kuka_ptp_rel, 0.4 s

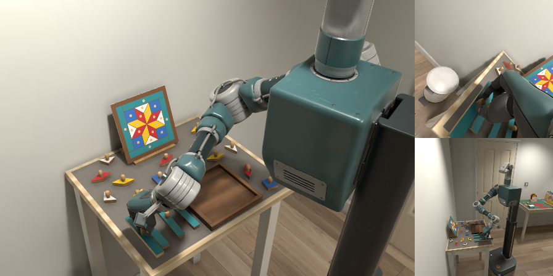R joints 58 1 -103 102 20 -96 106, 376 172 79, 0 0 -100, 100 0 0, 1, tips 15 35 125, 16 59 126, 6 44 67, -10 40 59, -21 40 53. Torso joints 818. Camera -163 673 923, 46 -65 -61, -80 -60 3

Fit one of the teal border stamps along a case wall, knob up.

PTP_REL {A1 4.39, A2 11.14, A3 -5.00, A4 13.00, A5 -2.47, A6 10.08, A7 -8.39}
GRIP(0.0)
SET_torso({t1 0.8})
